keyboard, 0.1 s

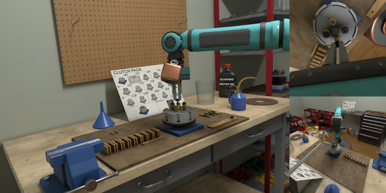R 120 202 990, 0 100 0, 98 0 -17, 8. Camera 361, -1 19 98, 100 8 0

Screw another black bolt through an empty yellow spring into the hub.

> f2 x8
